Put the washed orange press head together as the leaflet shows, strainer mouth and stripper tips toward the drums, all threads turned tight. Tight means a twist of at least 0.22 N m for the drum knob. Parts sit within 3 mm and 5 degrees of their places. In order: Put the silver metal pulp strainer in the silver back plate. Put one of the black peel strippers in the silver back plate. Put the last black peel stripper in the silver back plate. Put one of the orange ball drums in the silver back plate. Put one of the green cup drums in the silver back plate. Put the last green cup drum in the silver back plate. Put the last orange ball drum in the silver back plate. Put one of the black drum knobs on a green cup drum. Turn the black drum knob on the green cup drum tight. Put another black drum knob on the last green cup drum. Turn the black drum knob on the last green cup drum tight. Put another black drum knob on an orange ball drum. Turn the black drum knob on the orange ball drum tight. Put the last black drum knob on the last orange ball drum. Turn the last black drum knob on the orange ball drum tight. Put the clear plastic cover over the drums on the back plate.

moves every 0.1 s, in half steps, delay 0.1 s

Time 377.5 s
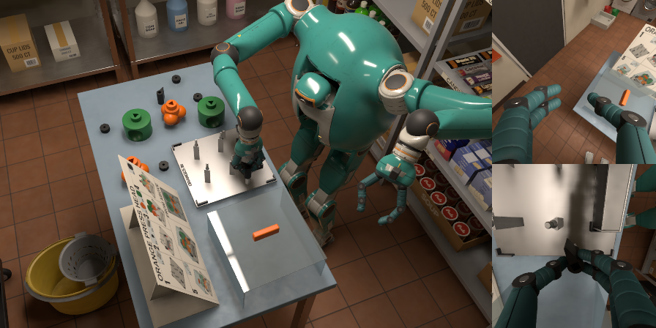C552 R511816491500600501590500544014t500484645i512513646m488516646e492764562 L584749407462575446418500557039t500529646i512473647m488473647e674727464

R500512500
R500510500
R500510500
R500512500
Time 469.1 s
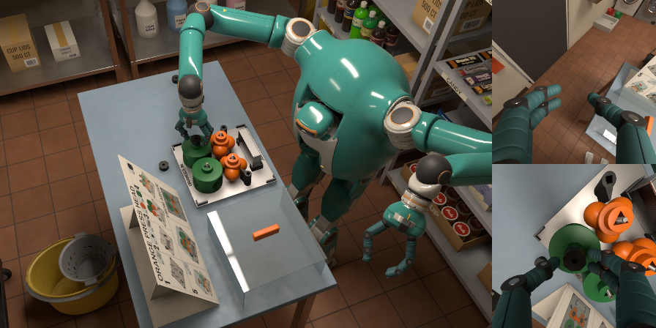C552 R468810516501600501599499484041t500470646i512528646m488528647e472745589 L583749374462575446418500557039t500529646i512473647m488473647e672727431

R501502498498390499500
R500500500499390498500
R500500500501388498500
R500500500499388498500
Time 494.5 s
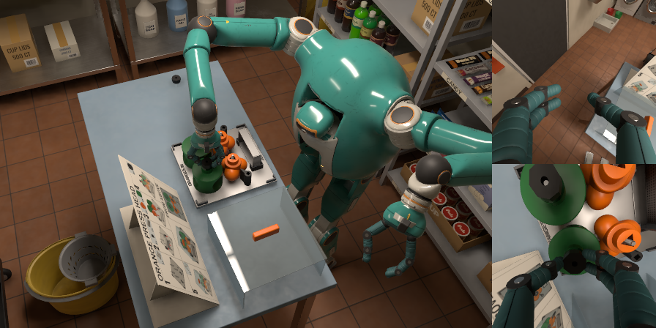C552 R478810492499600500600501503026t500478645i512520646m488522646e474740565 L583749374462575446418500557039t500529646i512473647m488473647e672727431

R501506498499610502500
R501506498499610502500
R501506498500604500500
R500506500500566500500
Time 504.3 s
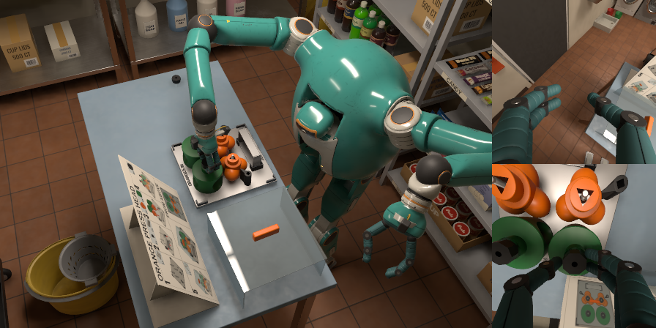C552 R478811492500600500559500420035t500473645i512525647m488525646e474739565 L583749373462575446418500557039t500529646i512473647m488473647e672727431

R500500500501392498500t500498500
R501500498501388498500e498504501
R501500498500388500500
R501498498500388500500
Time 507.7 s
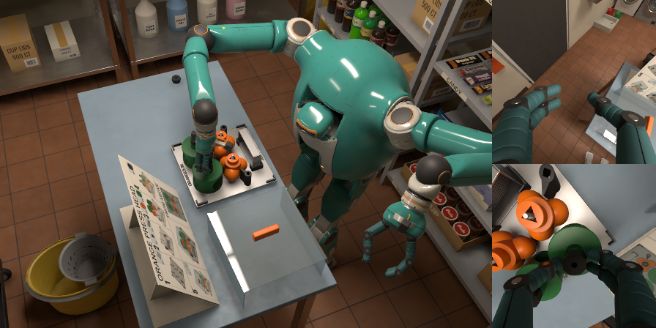C552 R479811492499600500469500405033t500474645i512525647m488525647e472750566 L583749373462575446418500557039t500529646i512473647m488473647e672727431

R500500500500506500500t500505500i500495500m500495500
R500500500500508500500t500502500i500499500m500499500
R500500500500518500500t500506498i500496499m500496499
R500500500500534500500t500510496i500493497m500493497
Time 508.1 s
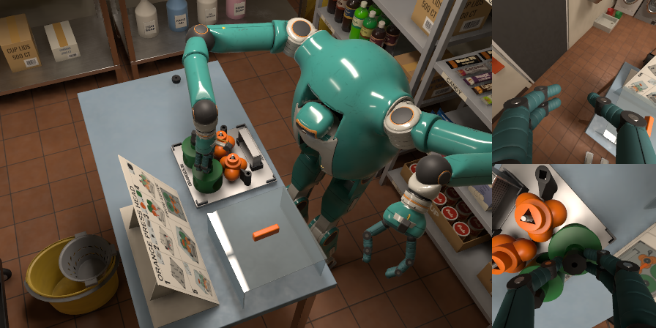C552 R479811492499600500463500407029t500476646i512522647m488523647e472750566 L583749373462575446418500557039t500529646i512473647m488473647e672727431

R500500500500566500500t500511496i500492497m500492497
R501500498499594502500t500512496i500490497m500490497
R501498498499606502500t500512496
R501498498499610502500e502490501
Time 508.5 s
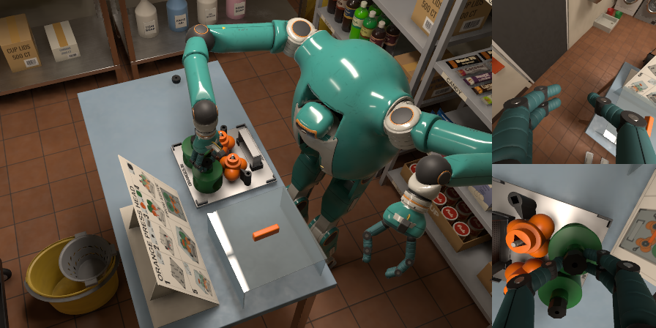C552 R479811491499600500420499439027t500478645i512521646m488521646e472749566 L583749373462575446418500557039t500529646i512473647m488473647e672727431

R500500500500610500500t500513496
R500500500500608500500
R500500500499608502500i500490497
R500500500499610502500
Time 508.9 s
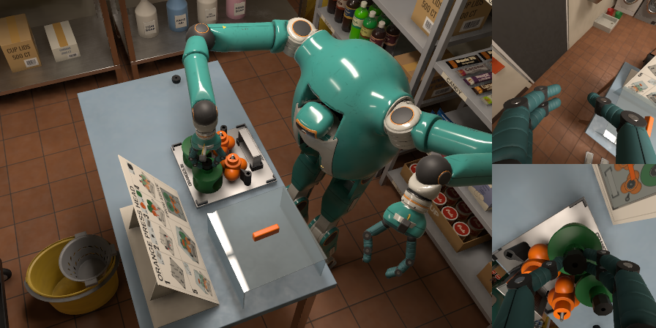C552 R479811491500600500401500516026t500478645i512522646m488521646e473748565 L583749373462575446418500557039t500529646i512473647m488473647e672727431

R500500500499610502500m500490497e502488499
R500500500500608500500
R500500500500608500500
R500500500500610500500
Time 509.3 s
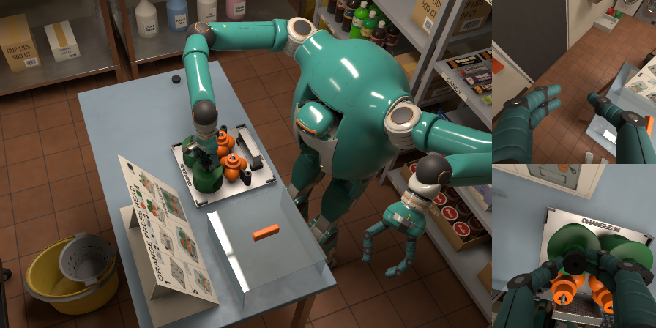C552 R479811491500600500444500583026t500478645i512522646m488521646e473746565 L583749373462575446418500557039t500529646i512473647m488473647e672727431

R500500500499610502500
R500500500499610502500
R500500500500608500500e502486499
R500500500500608500500
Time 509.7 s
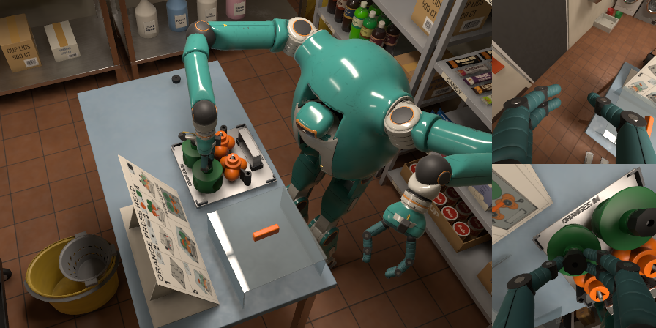C552 R478811491499600499522501598026t500478645i512522646m488521646e473745565 L583749373462575446418500557039t500529646i512473647m488473647e672727431

R502500501500610500500
R502500501499610502500
R502500501499610502500
R502500501500610500500
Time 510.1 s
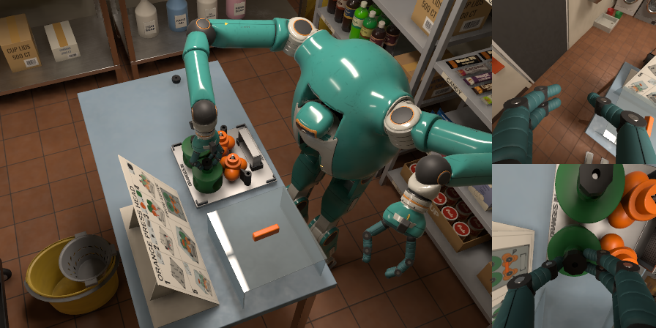C552 R478811491499600499586501552026t500478645i512522646m488521646e473743565 L583749373462575446418500557039t500529646i512473647m488473647e672727431

R502500501500608500500
R500500500500608500500e503486497
R502500501500610500500
R502500501500610500500
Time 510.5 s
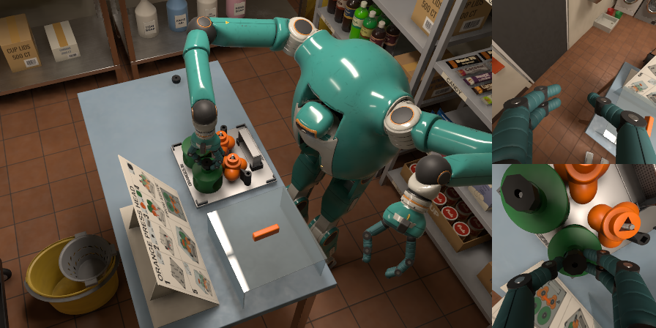C552 R478811492500600500596500473026t500478645i512522646m488521646e474741565 L583749373462575446418500557039t500529646i512473647m488473647e672727431

R500500500500608500500
R501500498500600500500
R501500498500564500500
R500500500500524500500
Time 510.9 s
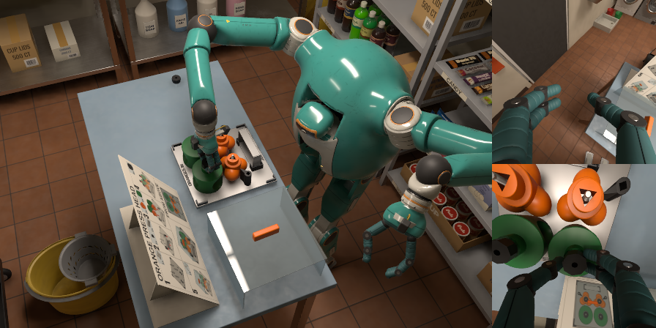C552 R478811492500600500552500415026t500478645i512521646m488521646e474739565 L583749374462575446418500557039t500529646i512473647m488473647e672727431

hold
hold
R500500500500502500500t500510497i500493498m500493498
R501500498500504500500t500503499i500497499m500498499
Rt500499500i500501500m500501500
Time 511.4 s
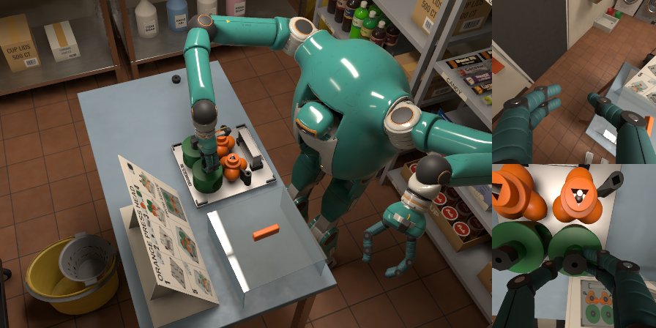C552 R478811492500600500548500412026t500478645i512521646m488521646e474739565 L583749373462575446418500557039t500529646i512473647m488473647e672727431

R500500500500496500500t500498500i500502500m500502500
R500500500500486500500t500497500i500504500m500504500
R500500500500474500500t500496500i500504500m500505500
R500500500500442500500t500495500i500505500m500505500
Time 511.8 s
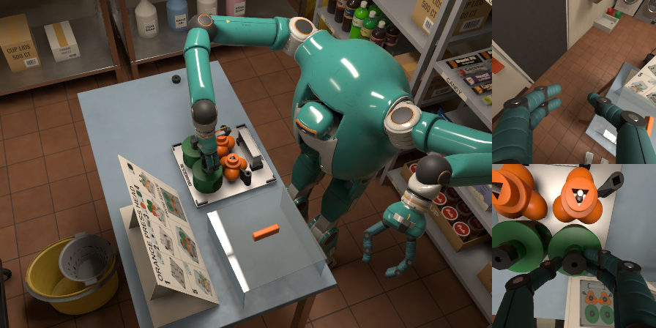C552 R478811492500600500551500414031t500475646i512524646m488523646e474739565 L583749373462575446418500557039t500529646i512473647m488473647e672727431

R500500500500408500500
R498500499500392500500t500498500e498506499
R498500499500388500500
R501500498501388498500
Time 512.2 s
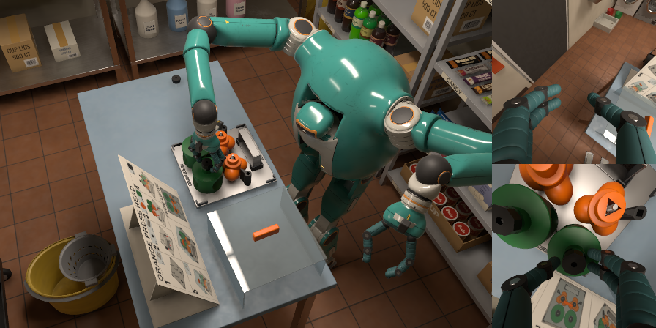C552 R478811491499600500591500457041t500470646i512528646m488528646e474740565 L583749373462575446418500557039t500529646i512473647m488473647e672727431

R501500498501388498500
R501500498500388500500
R500500500500388500500
R500500500500390500500e500504500
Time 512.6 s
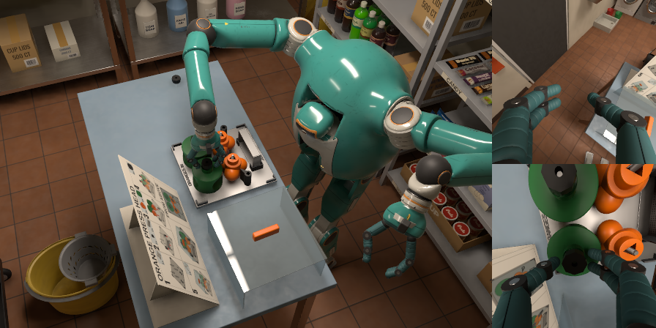C552 R478811491500600500592500539041t500470646i512529646m488528646e473743565 L583749373462575446418500557039t500529646i512473647m488473647e672727431

R500500500500390500500
R501500498500388500500
R502502499501388498500
R500500500501388498500
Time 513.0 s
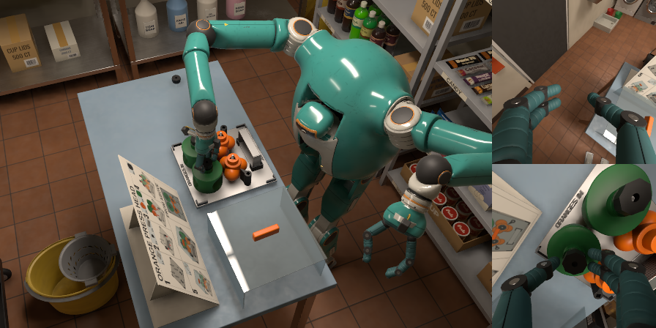C552 R478811491499600500534501594041t500470646i512529646m488528646e473744565 L583749373462575446418500557039t500529646i512473647m488473647e672727431

R500500500500388500500
R502500501500388500500
R502500501501388498500e500500500
R500500500501390498500
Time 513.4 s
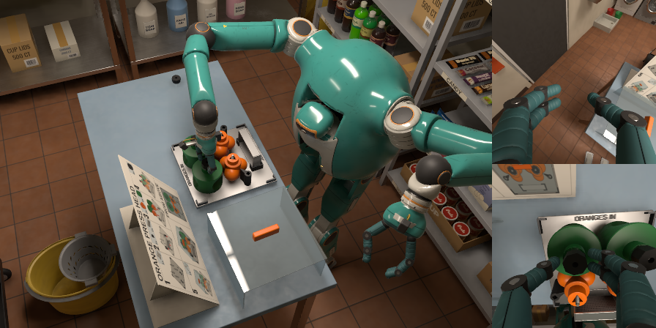C552 R479811491499600500453500588041t500470646i512529646m488528646e473747565 L583749373462575446418500557039t500529646i512473647m488473647e672727431

R500500500500390500500
R501500502500388500500
R501500502501388498500
R499500502501388498500
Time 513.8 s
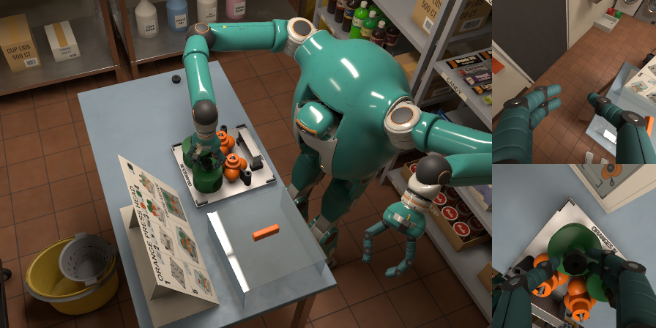C552 R479811491499600500403499525041t500470646i512529646m488528646e473748565 L583749373462575446418500557039t500529646i512473647m488473647e672727431

R498500499500388500500
R500500500500388500500
R500500500501388498500e500500500
R500500500501388498500
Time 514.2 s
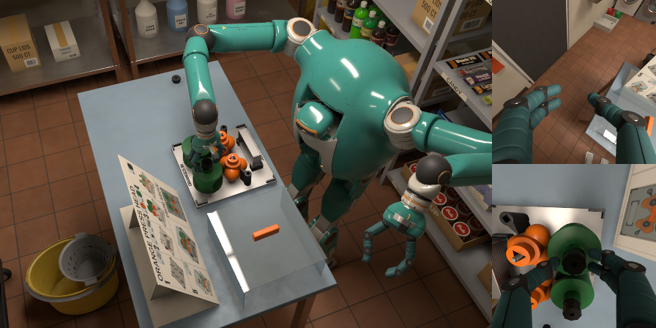C552 R479811491499600500417499445041t500470646i512529646m488528646e472749566 L583749373462575446418500557039t500529646i512473647m488473647e672727431

R498500499500398500500
R500500500500436500500
R500500500500476500500
hold
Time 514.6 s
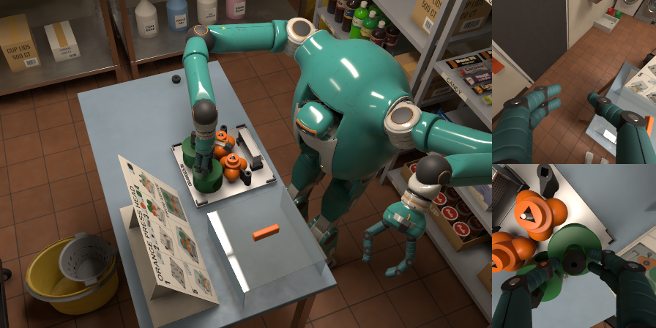C552 R479811491499600500471500404041t500470646i512529646m488528646e472750566 L583749373462575446418500557039t500529646i512473647m488473647e672727431

hold
R500500500500502500500t500505500i500496500m500496500
R500500500500504500500t500512500i500488500m500489500
R500500500500506500500t500512500m500489500
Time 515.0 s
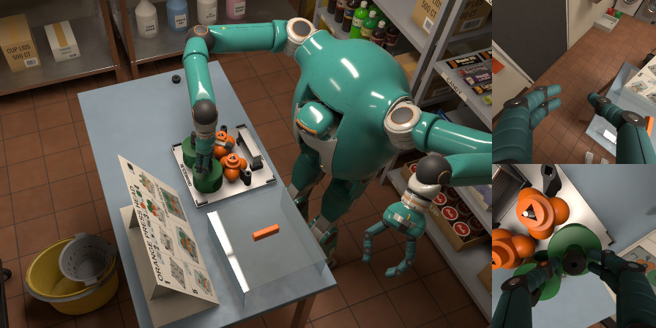C552 R478811492499600500472500404040t500471646i512528646m488528646e472750566 L583749373462575446418500557039t500529646i512473647m488473647e672727431

R500500500500506500500t500504499i500497500m500497500
R500500500500506500500t500512494i500492496m500493497
R500500500500508500500t500523489i500484493m500485494
R501500498500520500500t500528486i500479491m500480492
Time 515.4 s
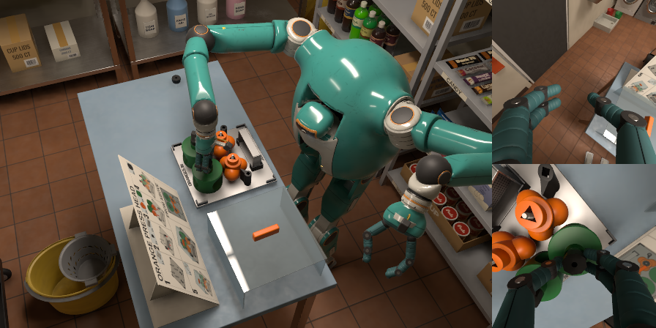C552 R479811492499600500468500405028t500477646i512522647m488521647e472750566 L583749373462575446418500557039t500529646i512473647m488473647e672727431

R501498498500536500500
R501498498500562500500t500528487i500478492m500480493
R501498498499588502500m500480492
R501498498499602502500
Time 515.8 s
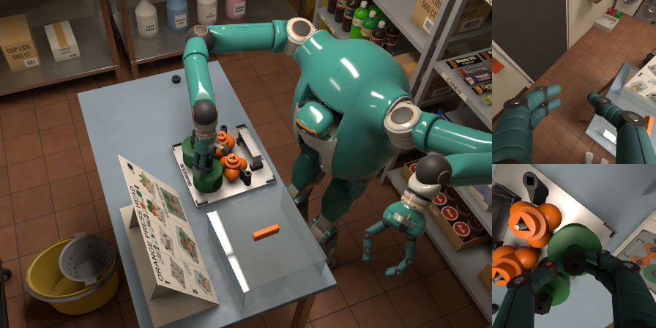C552 R479812492500600500443500418025t500479645i512521646m488520646e472750566 L583749374462575446418500557039t500529646i512473647m488473647e672727431

R501498498500604500500e502488499
R501498498498604499500
R501498498499604502500
R501498498499602502500
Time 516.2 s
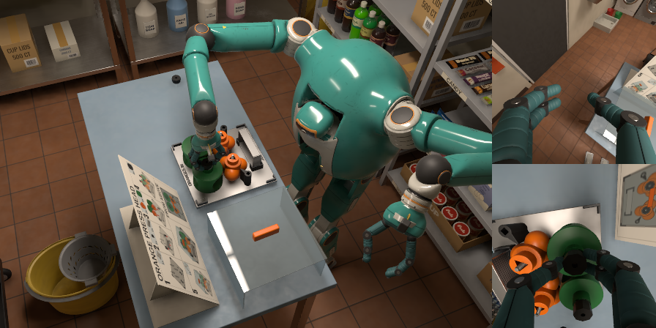C552 R479812492500600500402500480025t500479645i512521646m488520646e473748566 L583749373462575446418500557039t500529646i512473647m488473647e672727431

R501498498500602500500
R499498498500604500500
R499498498500604500500
R500498500499602502500e501488498
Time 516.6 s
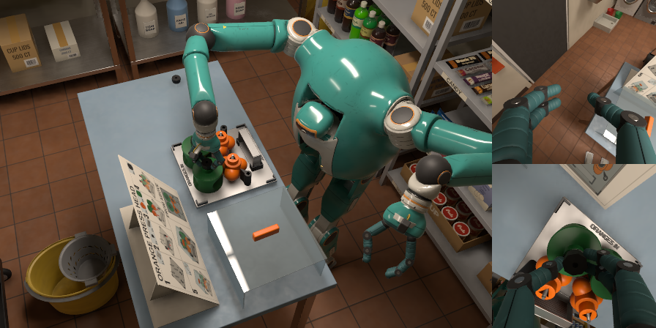C552 R479812491500600500415500553025t500479645i512522646m488520646e473748565 L583749373462575446418500557039t500529646i512473647m488473647e672727431

R500498500499604502500
R500498500500604500500
R500498500500604500500
R500498500500602500500
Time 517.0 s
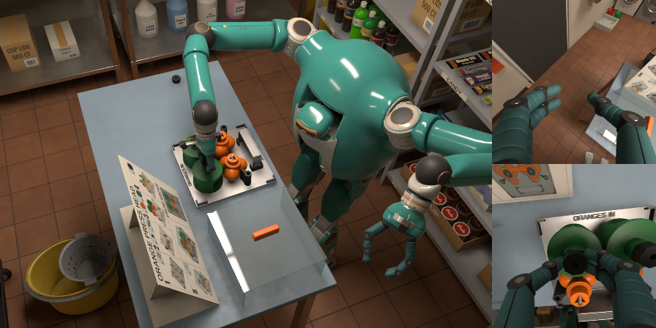C552 R479812491500600500476500597025t500479645i512522646m488521646e473746565 L583749373462575446418500557039t500529646i512473647m488473647e672727431

R499498502499602502500
R499498502499604502500e502486501
R499498502500604500500
R499498502500604500500
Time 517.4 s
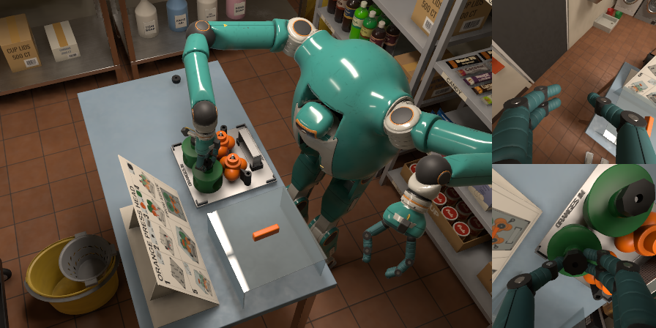C552 R478812491499600500550501586025t500479645i512522646m488520646e473744565 L583749373462575446418500557039t500529646i512473647m488473647e672727431

R501498502500604500500
R502498501499604502500
R502498501499598502500
R502498501500580500500e502488499
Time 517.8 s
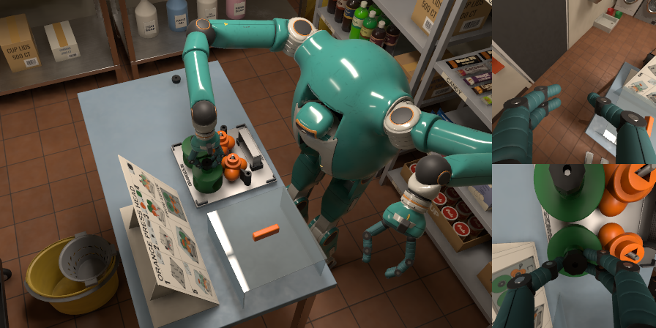C552 R478812491500600500596501527025t500479645i512522646m488520646e473743565 L583749373462575446418500557039t500529646i512473647m488473647e672727431

R502498501500560500500
R502498501500550500500
R502498501500544500500
R502498501500528500500
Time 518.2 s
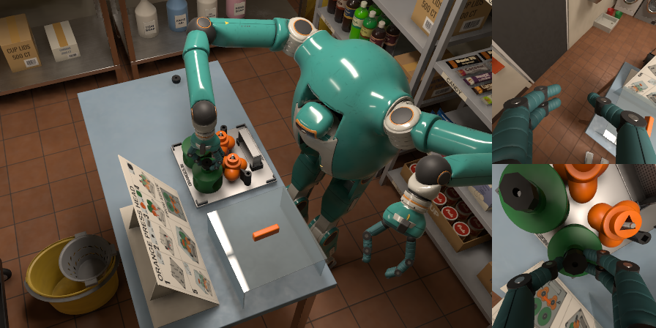C552 R478812491500600499598500478025t500479645i512521646m488520646e474741565 L583749373462575446418500557039t500529646i512473647m488473647e672727431

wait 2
R504500501t500521491i500483494m500484494
Rt500507498i500494499m500494499
Rt500499500i500501500m500501500
R503498503t500498500i500502500m500503500
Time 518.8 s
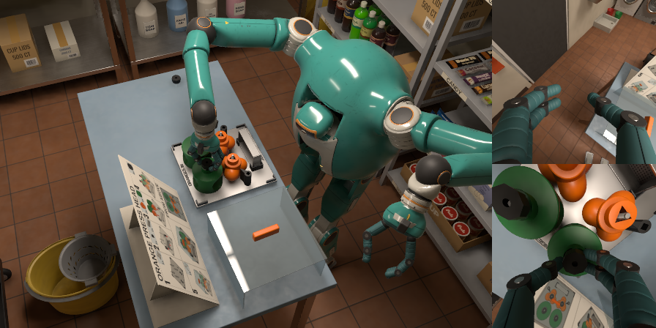C552 R478812491500600499594500467026t500478645i512522646m488520646e474741565 L583749373462575446418500557039t500529646i512473647m488473647e672727431

R501498502502502501500t500498500i500504500m500504500
R501492502t500497500i500504500m500505500
R501474502497498503500t500491500i500509500m500510500
R499454504492494506500t500489500i500508500
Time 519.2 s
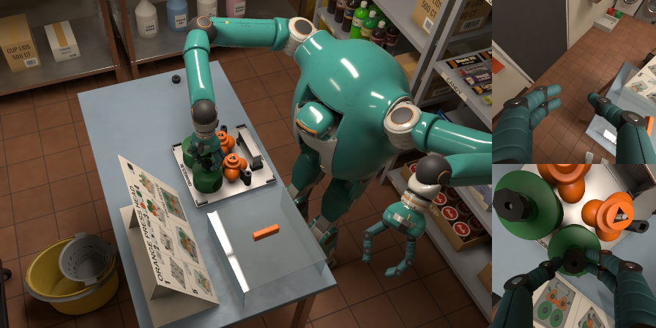C552 R478810491500600500594500466034t500474645i512525646m488525646e474741565 L583749373462575446418500557039t500529646i512473647m488473647e672727431

R489442518483482518500t500493500
R480444538473470532500t500498500
R470458558473460539500
R465474571483454541500
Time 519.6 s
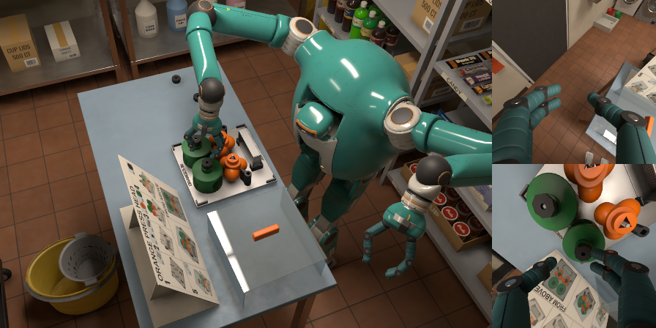C552 R475799497483597483597514481050t500466645i512532646m488532646e474734577 L583749373462575446418500557039t500529646i512473647m488473647e672727431

R463488577496452540500
R465496580504450538500e521492601
R469502581513448537500
R473504580522448533500
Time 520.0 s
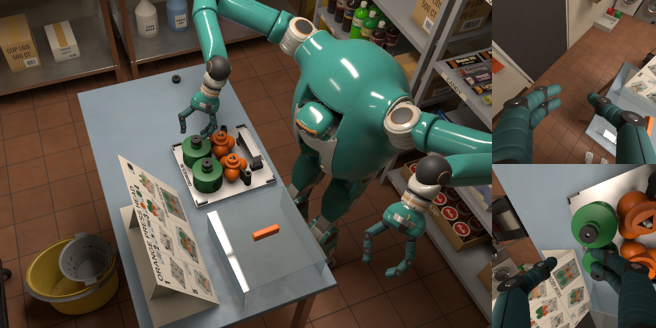C552 R467796514464589472589542516049t500466645i512533646m488532646e477732600 L583749373462575446418500557039t500529646i512473647m488473647e672727431

R477508581530450527500
R479510579534450519500
R482510578538448514500
R484512576539448510500
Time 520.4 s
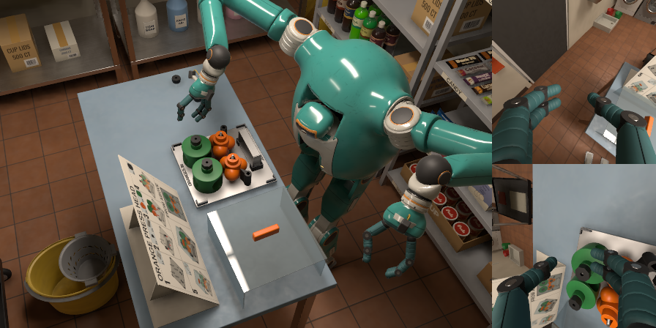C552 R462798531458587476566548557049t500466645i512533646m488532646e483732617 L583749373462575446418500557039t500529646i512473647m488473647e672727431

R488514576539448508500
R491514574538446506500
R495516575537446501500
R498518578537446499500
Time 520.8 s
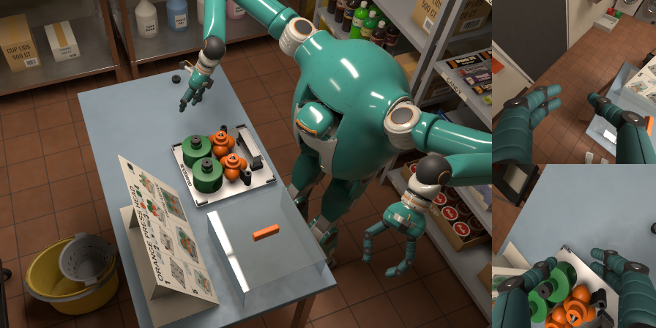C552 R459801548460591485535530589049t500466645i512533646m488532646e490733628 L583749373462575446418500557039t500529646i512473647m488473647e672727431

R500518579536444497500
R503520577533444492500
R506524578530444487500
R508528581527442484500
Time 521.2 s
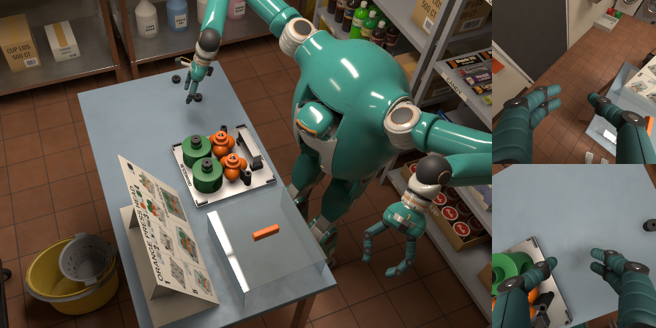C552 R460805565468595494495505600049t500466645i512533646m488532646e498734637 L583749373462575446418500557039t500529646i512473647m488473647e672727431

R512532582524442479500
R516538583521442476500
R517548577515444475500
R517558569509448473500
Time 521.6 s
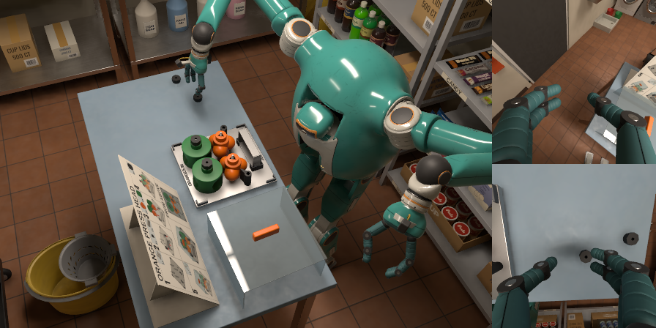C552 R463813583484599500454493589049t500466645i512533646m488532646e507734645 L583749373462575446418500557039t500529646i512473647m488473647e672727431

R513558547504458478500
R508550525502472484500
R504530509501486490500
hold
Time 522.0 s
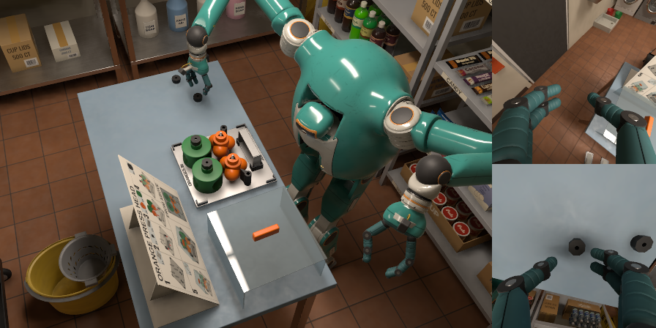C552 R466825592499600500432499573049t500466645i512533646m488532646e508735646 L583749373462575446418500557039t500529646i512473647m488473647e672727431

hold
hold
R500500500
R498502499
R494514500500496500500
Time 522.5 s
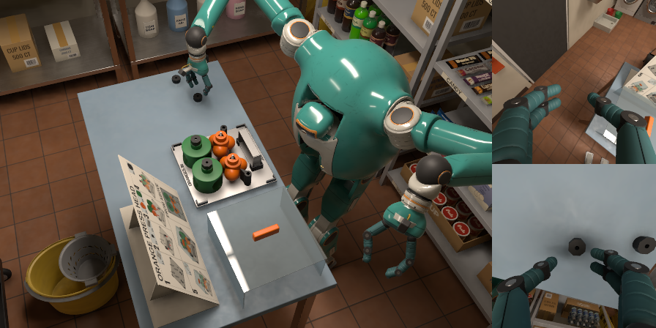C552 R466825592500600500431500572049t500466645i512533646m488532646e507735645 L583749373462575446418500557039t500529646i512473647m488473647e672727431

R488528499
R488538499500496500500
R492542498500496500500
R498538499
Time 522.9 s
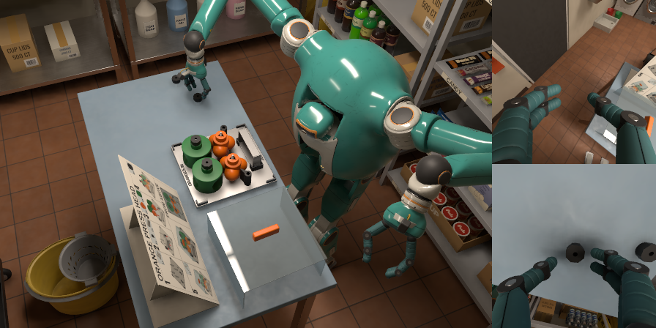C552 R464831591500600500429500571049t500466645i512533646m488532646e504736643 L583749373462575446418500557039t500529646i512473647m488473647e672727431

R500526500
R500512500
hold
hold
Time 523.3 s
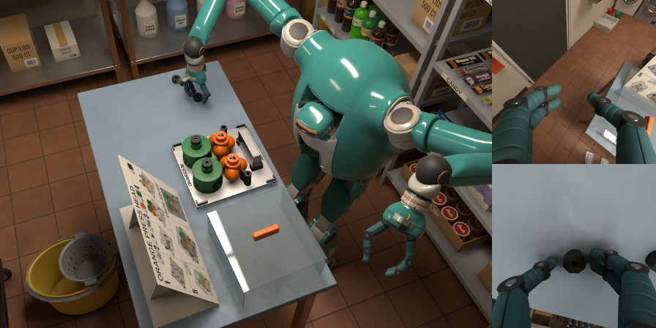C552 R464836591500600500429500570049t500466645i512533646m488532646e501737641 L583749373462575446418500557039t500529646i512473647m488473647e672727431

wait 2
Rt500508500i500492500m500492500
Rt500512500i500488500m500489500
Rt500512500i500488500m500489500
Rt500502499i500498499m500499500
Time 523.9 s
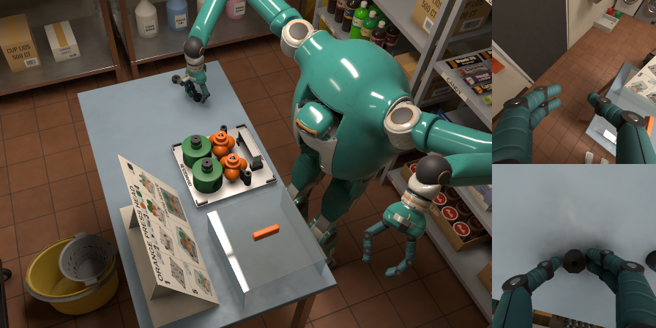C552 R464836591500600500429500570034t500474646i512525647m488525646e501737641 L583749373462575446418500557039t500529646i512473647m488473647e672727431

Rt500507498i500495499m500495499
Rt500512496i500492498m500491498
Rt500516495i500489497m500487497
hold
